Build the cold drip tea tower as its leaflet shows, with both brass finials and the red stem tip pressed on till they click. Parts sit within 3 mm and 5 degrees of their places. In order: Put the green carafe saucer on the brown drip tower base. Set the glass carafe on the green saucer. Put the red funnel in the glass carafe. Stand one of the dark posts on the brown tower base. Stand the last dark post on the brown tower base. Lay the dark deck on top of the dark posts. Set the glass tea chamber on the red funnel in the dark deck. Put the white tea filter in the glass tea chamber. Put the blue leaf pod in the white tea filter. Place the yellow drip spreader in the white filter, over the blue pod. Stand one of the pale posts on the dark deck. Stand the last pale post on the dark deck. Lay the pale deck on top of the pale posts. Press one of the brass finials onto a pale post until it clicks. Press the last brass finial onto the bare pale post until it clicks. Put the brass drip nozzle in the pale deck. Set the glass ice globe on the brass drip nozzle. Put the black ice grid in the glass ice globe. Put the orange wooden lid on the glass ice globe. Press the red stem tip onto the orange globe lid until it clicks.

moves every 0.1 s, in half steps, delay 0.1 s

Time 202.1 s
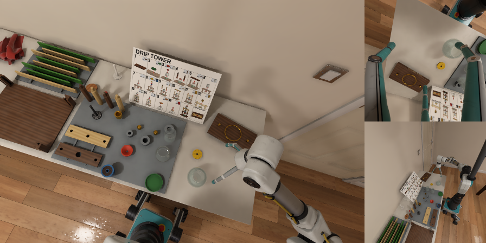C567 R574704283500600500409500540175t500404700i583548700m417548700e627669220

R496498499
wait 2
R498500499e500498489
Re499494485
Re498488482
Re497486480
Re495482479
Re494480476
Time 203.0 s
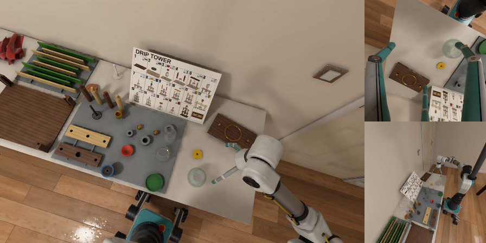C567 R574704283500600500409500540175t500404700i583548700m417548700e627668219

Re495476475
Re495472473
Re493470472
Re493468472
Re493468474
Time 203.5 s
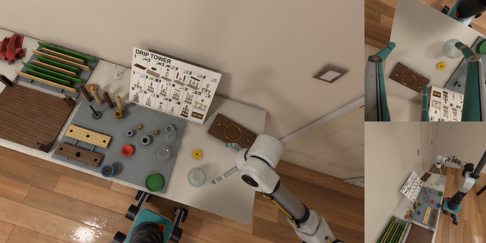C567 R574704283500600500409500540175t500404700i583548700m417548700e626663215

Re493468474
Re493466474
Re493464474
Re493462474
Re494462476
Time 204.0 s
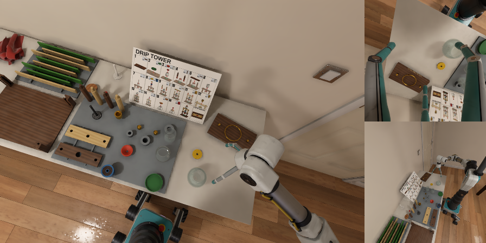C567 R574704283500600500409500540175t500404700i583548700m417548700e624656211

Re493464478
Re495464479
Re494466481
Re494466481
Re494464483
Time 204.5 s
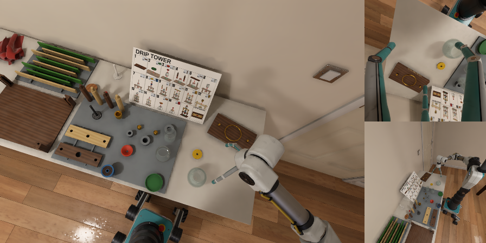C567 R574704283500600500409500540175t500404700i583548700m417548700e622649208

R496496499e494462483
Re495466485
Re497470486
Re498476489
R498496499e498482489
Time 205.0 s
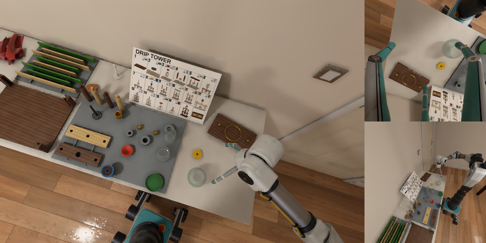C567 R574704283500600500409500540175t500404700i583548700m417548700e621643206

Re499486491
hold
hold
hold
hold
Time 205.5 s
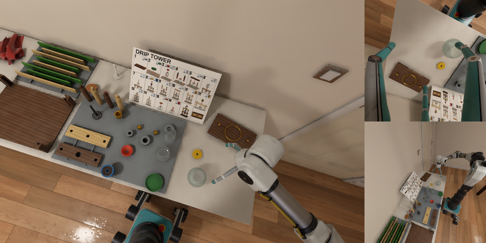C567 R574704283500600500409500540175t500404700i583548700m417548700e621641205

R471498502500496500500t500505500i495497500m505497500
R445502505500490500500t500511500i491495500m509495500
R407506510500484500500t500512500i490494500m510494500
R378508512501478498500t500511500i491495500m510495500
R359510512501476498500t500511500i490495500m510495500
R350510508500474500500t500511500i491495500m509495500e445532584
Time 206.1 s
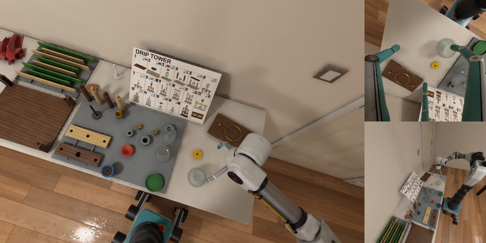C567 R563705284500600500406500534150t500419700i571541700m430541700e617644212

R346512501500472500500t500511500i491494500m509494500e448512587
R345512492500472500500t500511500i491494500m509494500e446506587
R347512482500472500500t500511500i490495500m509494500e443508584
R348512473500472500500t500503500i496498500m504498500e443498585
R349512463502472501500t500515499i481489499m519489499e438502581
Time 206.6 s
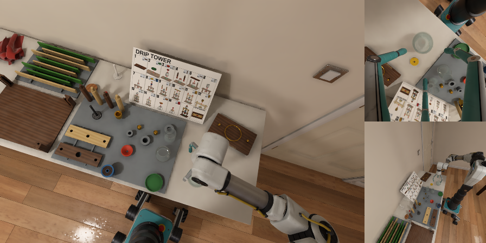C567 R535707285500600500401501517113t500438700i555532700m445531700e606648230

R352514456500472500500t500502500i497498500m503499500
R354516446499472502500t500511499i487493499m513493499e425508575
R361522444499472502500t500495500i507504500m493504500e425502570
R381548447499476502500t500495500e433514550
R407580457500482500500
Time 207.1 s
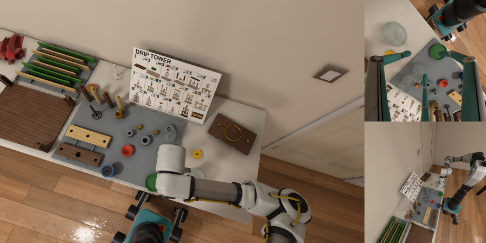C567 R506711277500600500400500498087t500448699i542525699m458524699e591649246

R441608470
R470618484
R488606493
R497582497501498503500
R499550497
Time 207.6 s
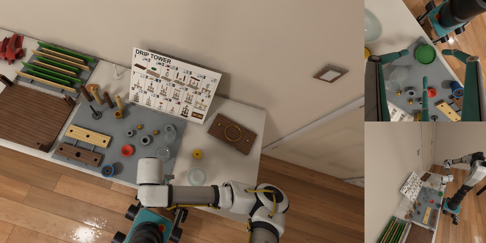C567 R494729271501600499401501490103t500442699i550529700m450529700e582657248

hold
hold
hold
hold
hold
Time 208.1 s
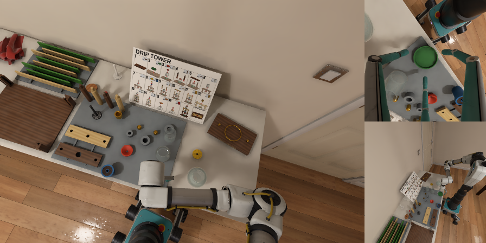C567 R494736271500600500401500489103t500442699i550529700m450529700e582660246

hold
hold
R496498499
R494496498
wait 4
R498518499
R498538499
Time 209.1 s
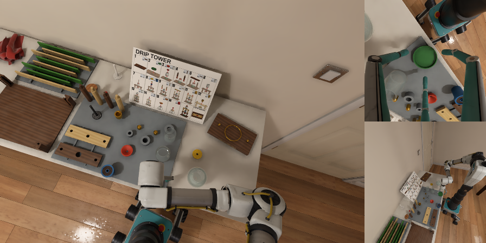C567 R494735271500600500401500489103t500442699i550529700m450529700e582660246

R498548499
R498544499
R498528499
hold
hold
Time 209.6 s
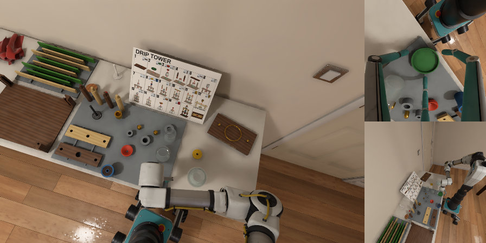C567 R494743271500600500401500489103t500442699i550529700m450529700e581662244

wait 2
Rt500503500i498499500m502499500
Rt500509500i493496500m507496500
Rt500512500i490494500m510494500
Rt500512500i490494500m510494500
Rt500510500i490494500m510494500
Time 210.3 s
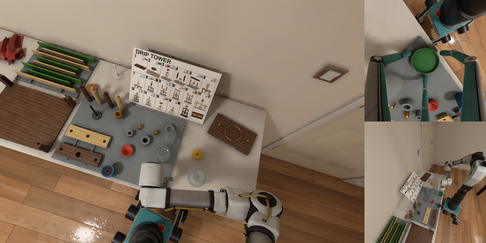C567 R494743271500600500401500489087t500451699i543525700m456525700e581663244

Rt500504499i495497499m505497499
Rt500508498i489493498m511494498
Rt500514498i482489497m518490497
Ri482490497
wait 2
R498480499t500512498
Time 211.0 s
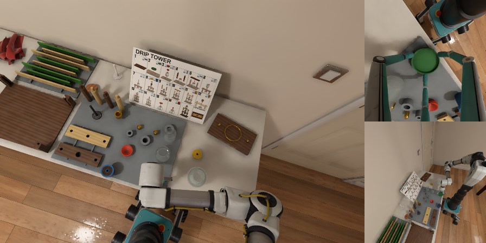C567 R494743271500600500401500489076t500457699i539523699m461523699e581663244

R498462499
R498452499
R498454499
R496468499
R496480499
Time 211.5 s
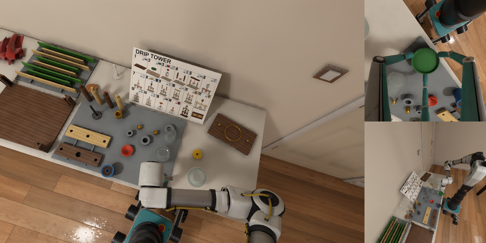C567 R494738271499600500401499489076t500457699i539523699m461523699e582661245

hold
hold
R498498499
hold
R500496500
R512478509
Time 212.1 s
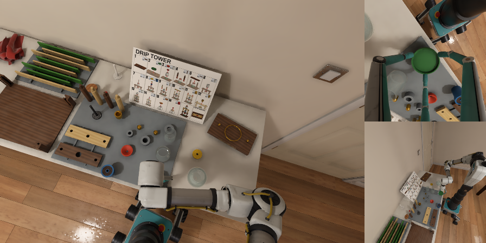C567 R494735271500600500401500489076t500457699i539523699m461523699e582660246

R527456519
R550428533
R569412545
R589414559
R605426569
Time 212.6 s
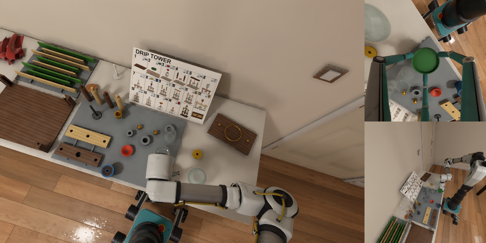C567 R502725276499600500401499489076t500457699i539523699m461523699e587654246

R617442575
R622454579
R626464581
R627472583
R629488584
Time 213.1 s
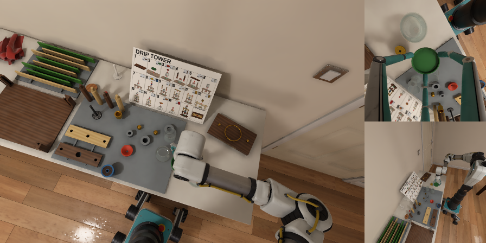C567 R525715291499600500401499489076t500457699i539523699m461523699e601642241

R627504583e536468473
R626522581e527476478
R626534581
R624542580
R624546580
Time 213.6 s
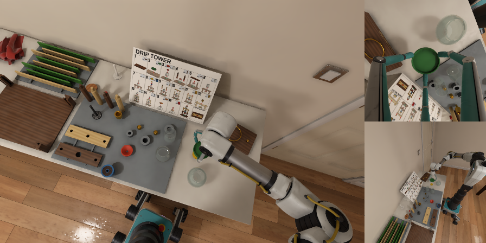C567 R550718307499600499401499489076t500457699i539523699m461523699e607636237

R624548580
R622548579
R622548579
R623548578
R617546575i481491497m518490497
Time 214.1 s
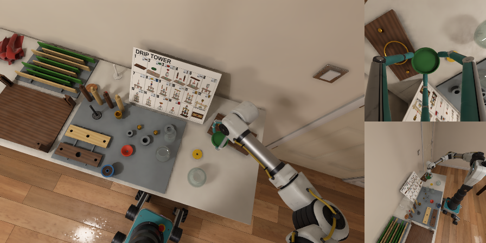C567 R574728323499600499401499489076t500457699i539523699m461523699e606637238

R611542569
R590534557503500499500
R568524542
R540514525
hold
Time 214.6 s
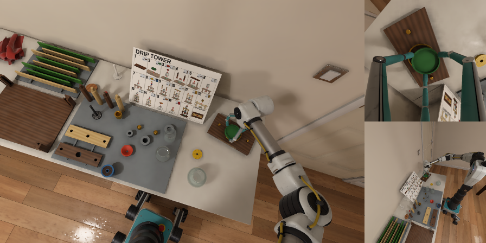C567 R593736335499600499401499489076t500458699i539523699m461523699e598639245

hold
hold
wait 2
R499502497e498494506
R499506497e495498507
R499508497
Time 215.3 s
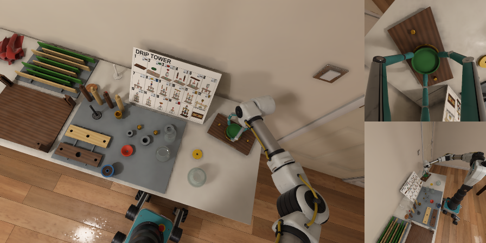C567 R595737336499600500401499489076t500458699i539523699m461523699e597639247

R497510497
R497510497
R497510497t500511499i482490497m519491497
R497510497
R496508499
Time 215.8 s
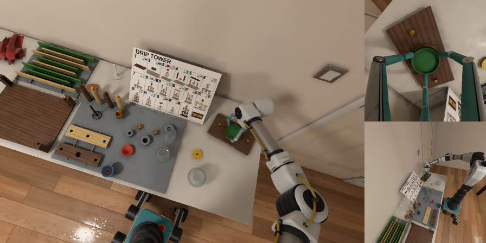C567 R595739336499600500401499489076t500458699i539523699m461523699e597639247

R496506499
hold
hold
hold
Rt500506500i491496499m509495499
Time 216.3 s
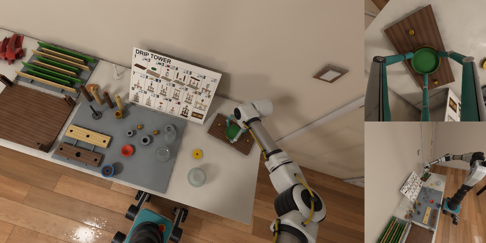C567 R595740336499600500401499489076t500457699i539523699m462523699e596640247

Rt500501500i500500501m500500501
R499498497500500500500t500499500i501501500m499501500
Rt500499500i502501500m499501500
Rt500498500m499501500
R498498499t500497500i502501500m498501500
Rt500491500i507504500m494503500
Rt500488500i510505500m491505500
Ri507504500
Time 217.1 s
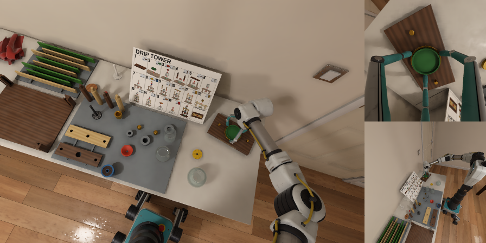C567 R595741336499600500401499489092t500448699i546527700m455527700e596640247

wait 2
Rm499500500
R496484499
R494462498
R481436493500498500500
R461416485500494500500
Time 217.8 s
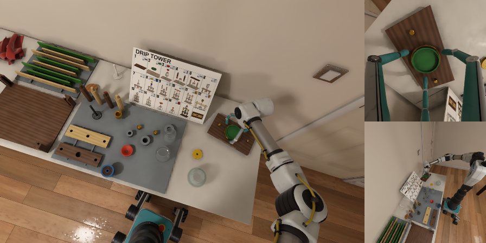C567 R595738336499600500401499489104t500442699i551529700m450529700e596639247

R432416475500490500500
R402430466500484500500
R382448456500482500500e520484486
R370462454498478499500
R366468452498478499500
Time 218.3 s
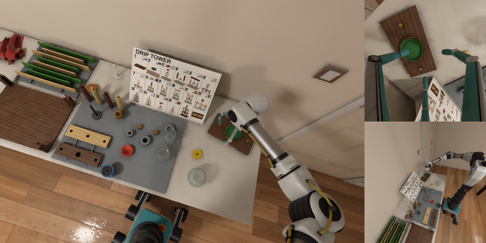C567 R580725331499600501402500481104t500442699i551529700m449529700e603635243

R362472451498478499500
R362472453499478502500
R362472453499478502500
R362474451499478502500
R362476451500478500500e475502527
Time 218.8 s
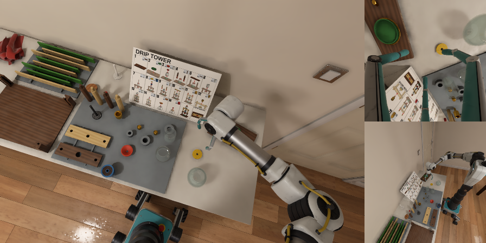C567 R554720322499600500406500467104t500442699i551529700m449529700e602634244

R362480451498478499500e469502533
R362484453500478500500
R362488453500478500500
R362492451500478500500
R364494452500478500500
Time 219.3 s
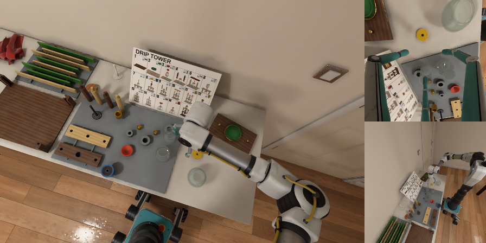C567 R527716313500600500412500453104t500442699i551529700m449529700e596635250

R372496455500478500500
R389496461500482500500
R413498470500486500500
R440498478498490499500
hold
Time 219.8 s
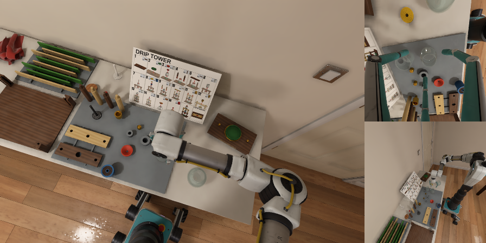C567 R506716305500600501418500443104t500442699i551529700m449529700e585638257

R483498494
hold
hold
hold
R497516497t500506501i495497500m504497500
R497534497t500512501i491495500m509495500
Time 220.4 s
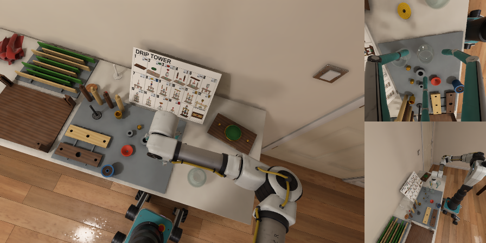C567 R503716304500600500419500441103t500443699i550529700m450529700e582639259

R499550497t500512500i490494500m510494500
R498552499t500502500i497498500m503499500
R498546499t500507499i490494499m509495499
R497538497t500501500i499500500m501500500
R498524499t500507499i493496499m507496499
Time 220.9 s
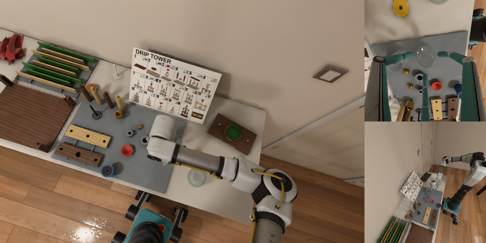C567 R503725304500600499419500441073t500457699i537521699m462522699e581643258

R498512499t500498500i502501500m499500500
hold
hold
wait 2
Rt500503500i498499500m502499500
Rt500508500i493496500m507496500
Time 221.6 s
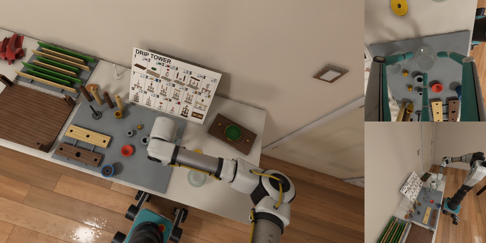C567 R503727304500600500419500441075t500456699i538522699m462522699e581644257

Rt500512500i490494500m510494500
Rt500512500i490494500m510494500
Rt500512500i490494500m510494500
Rt500502500i497498500m503498500
Rt500506498i491495498m509495498
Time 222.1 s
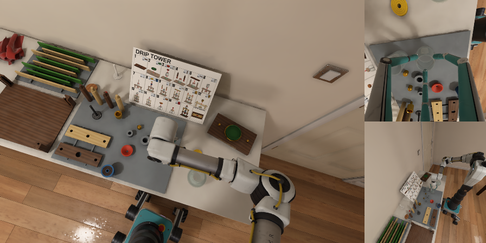C567 R503727304500600500419500441049t500470700i527516700m473515700e581644257

Rt500512496i484491495m516491495
Rt500513496i482490494m517490494
hold
hold
R498476499m517491495
R498456499
